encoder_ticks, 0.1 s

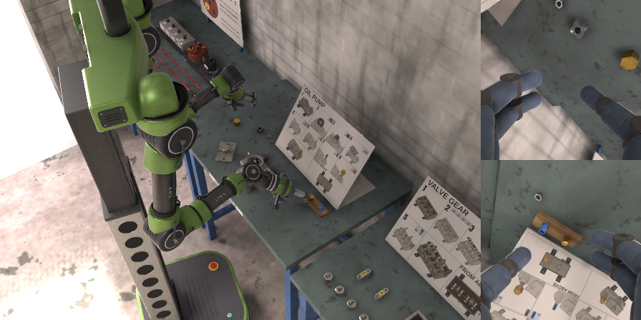R joints -24 -20 111 -52 -54 -93, 463 -143 990, 45 9 -89, -72 63 -30, 59, tips 0 -38 145, 12 38 147, -12 38 147. L joints 13 -10 115 -27 -103 -38, 452 363 1026, 54 16 -83, -78 47 -41, 38, tips 0 28 146, 12 -27 147, -12 -27 147. Torso joints 820. Base. Camera 36 -1225 2517, 15 65 -75, 95 -30 -8
1773,1824,3314,1457,1432,994,59,0,-38,145,12,38,147,-12,38,147,2198,1938,3357,1744,876,1620,38,0,28,146,12,-27,147,-12,-27,147,820,0,0,2048

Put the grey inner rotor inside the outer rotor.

1783,1822,3307,1445,1433,1019,59,0,-38,145,12,38,147,-12,38,147,2157,1919,3348,1641,963,1485,38,0,28,146,12,-27,147,-12,-27,147,820,0,0,2048
